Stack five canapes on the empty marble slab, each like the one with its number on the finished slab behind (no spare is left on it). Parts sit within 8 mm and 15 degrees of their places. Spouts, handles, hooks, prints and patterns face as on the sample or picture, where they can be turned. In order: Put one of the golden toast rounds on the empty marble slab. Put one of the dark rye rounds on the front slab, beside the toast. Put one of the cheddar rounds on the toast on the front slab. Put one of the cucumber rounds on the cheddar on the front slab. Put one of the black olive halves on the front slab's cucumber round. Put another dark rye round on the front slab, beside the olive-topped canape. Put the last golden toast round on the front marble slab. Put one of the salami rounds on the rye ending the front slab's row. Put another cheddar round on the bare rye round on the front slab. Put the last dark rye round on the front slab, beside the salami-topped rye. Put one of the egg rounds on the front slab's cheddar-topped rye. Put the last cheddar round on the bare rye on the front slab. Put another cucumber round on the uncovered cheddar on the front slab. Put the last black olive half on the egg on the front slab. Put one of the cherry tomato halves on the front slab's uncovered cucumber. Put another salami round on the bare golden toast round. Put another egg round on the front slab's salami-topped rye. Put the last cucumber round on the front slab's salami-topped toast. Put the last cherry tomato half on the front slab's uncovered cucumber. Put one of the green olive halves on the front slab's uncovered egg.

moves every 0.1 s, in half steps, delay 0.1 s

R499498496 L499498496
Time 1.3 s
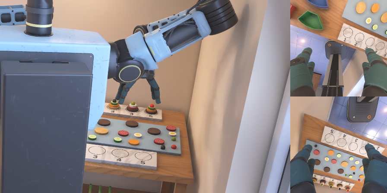C521 R512640606500600500406500467112t519434631i519566631m481566631r481434631e554552551 L427634607500600500594500533112t519566631i519434631m481434631r481566631e361587568

B502501497
B506502489
L497500499 B512504477
B517507466
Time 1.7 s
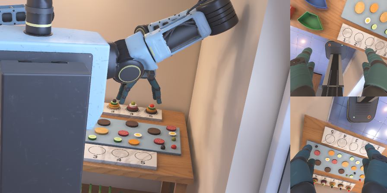C521 R514640605500600500405500470112t519434631i519566631m481566631r481434631e554552550 L428634609500600500595500530112t519566631i519434631m481434631r481566631e362587573

B523509456
B528510446
B533511438
B536512431
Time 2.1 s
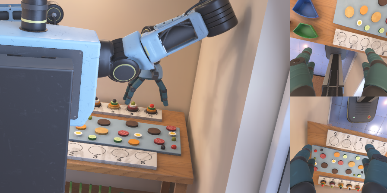C521 R519640605500600500401500483112t519434631i519566631m481566631r481434631e553552545 L435634620500600500599500517112t519566631i519434631m481434631r481566631e364587588

B539513426
B541514423
B542514421
B542513420
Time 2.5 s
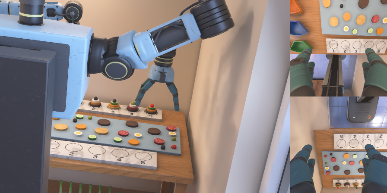C521 R529640601500600500400500505112t519434631i519566631m481566631r481434631e548552535 L451634634500600500600500495112t519566631i519434631m481434631r481566631e374587618

B541513422
B539513425
B536512430
B533511437
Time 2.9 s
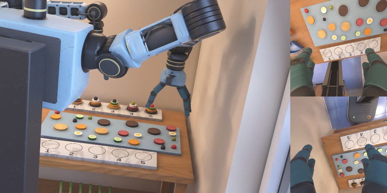C521 R538640595500600500404500528112t519434631i519566631m481566631r481434631e542552526 L469634645500600500596500472112t519566631i519434631m481434631r481566631e391587648

B529510445
B524509453
B519507463
R497498497 B514505474
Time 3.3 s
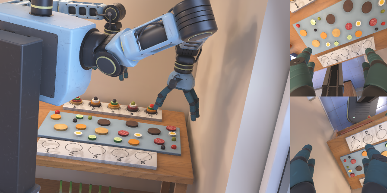C521 R543640589500600500410500543112t519434631i519566631m481566631r481434631e535552520 L484634650500600500590500457112t519566631i519434631m481434631r481566631e408587666

B507503486
hold
hold
hold
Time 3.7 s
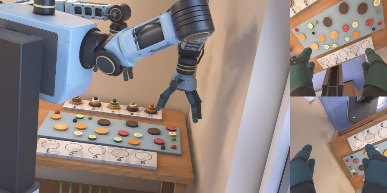C521 R545640588500600500411500546112t519434631i519566631m481566631r481434631e533552519 L487634651500600500589500454112t519566631i519434631m481434631r481566631e413587671

hold
hold
hold
hold
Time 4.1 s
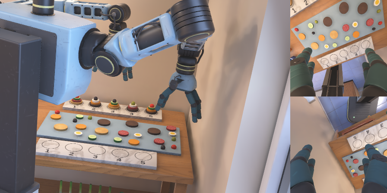C521 R545640588500600500411500546112t519434631i519566631m481566631r481434631e534552519 L487634651500600500589500454112t519566631i519434631m481434631r481566631e413587671

hold
L492526503t500495500i500505500m500505500r500495500
L489554510t500488500i500512500m500512500r500488500
L486576515t500488500i500512500m500512500r500488500
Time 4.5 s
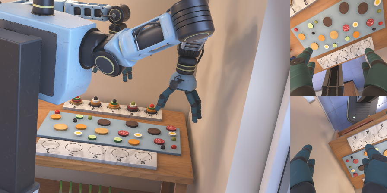C521 R544640588500600500411500546112t519434631i519566631m481566631r481434631e534552519 L486636651500600500589500454110t519563631i519437631m481437631r481563631e413587671

L486580515t500489500i500511500m500511500r500489500
L486582514t500489500i500511500m500511500r500489500
L486582514t500489500i500511500m500511500r500489500
L488580513501500497500t500489500i500511500m500511500r500489500
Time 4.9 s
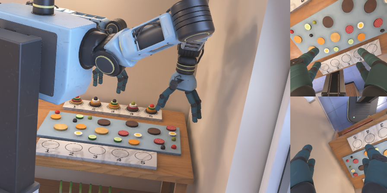C521 R545640588500600500411500546112t519434631i519566631m481566631r481434631e534552519 L484652654499600500589500454077t519545631i519453631m481453631r481547631e410595672

L487582511t500496500i500510500m500510500r500490500
L489582510t500496500i500504500m500504500r500496500
L489582510t500496500i500504500m500504500r500496500
L491582510t500497500i500503500m500503500r500497500
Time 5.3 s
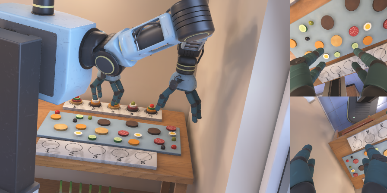C521 R544640588500600500411500546112t519434631i519566631m481566631r481434631e534552519 L483665656500600500589500454063t519539631i519460631m481460631r481540631e409600672

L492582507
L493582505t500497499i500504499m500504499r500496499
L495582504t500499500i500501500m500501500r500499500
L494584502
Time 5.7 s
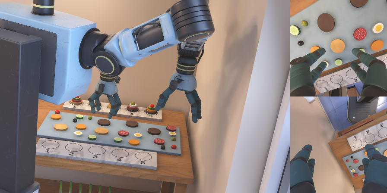C521 R544640588500600500411500546112t519434631i519566631m481566631r481434631e534552519 L482681657500600500589500454056t519536631i519464631m481464631r481536631e409608670

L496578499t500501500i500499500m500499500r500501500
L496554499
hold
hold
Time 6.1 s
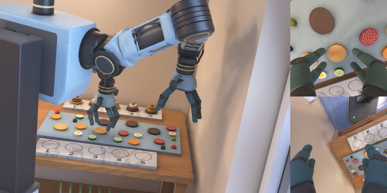C521 R545640588500600500411500546112t519434631i519566631m481566631r481434631e534552519 L482691658500600500589500454057t519537631i519463631m481463631r481537631e410612668

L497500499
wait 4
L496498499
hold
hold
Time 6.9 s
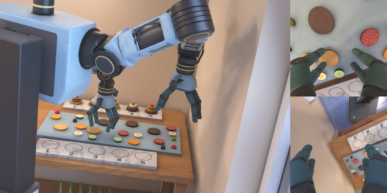C521 R545640588500600500411500546112t519434631i519566631m481566631r481434631e534552519 L482692658500600500589500454057t519537631i519463631m481463631r481537631e409613668

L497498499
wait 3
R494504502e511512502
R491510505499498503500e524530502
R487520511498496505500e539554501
